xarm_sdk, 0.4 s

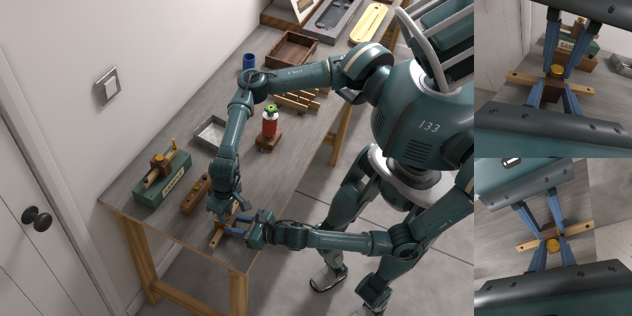R 545 -199 73, -1 1 -100, 92 38 -1, 25. L 534 -180 42, 45 -83 -34, -88 -48 1, 35. Base. Camera 932 402 1149, -38 -54 -75, -82 58 1
right.set_servo_cartesian([544.6, -199.1, 73.0, -179.7, -0.6, 112.4])
right.set_gripper_position(190)
left.set_servo_cartesian([533.8, -180.2, 41.8, 178.6, -70.2, -59.9])
left.set_gripper_position(274)
base.move(0.0, 0.0, 0.0)

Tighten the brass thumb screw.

right.set_servo_cartesian([544.0, -200.0, 72.1, -179.1, 0.3, 58.1])
right.set_gripper_position(144)
left.set_servo_cartesian([534.3, -180.1, 40.8, 179.3, -70.0, -60.5])
left.set_gripper_position(0)
base.move(-0.1, -0.2, 0.0)
